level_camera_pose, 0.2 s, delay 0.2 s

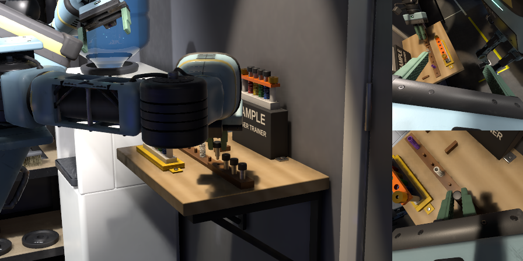R 37 381 1339, 6 79 61, 100 0 -10, 16. L -228 183 1614, 14 61 -78, -91 38 14, 110. Camera 443, -1 25 97, 100 2 0
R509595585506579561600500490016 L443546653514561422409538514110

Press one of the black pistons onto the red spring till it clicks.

R497586594494579561600500510000
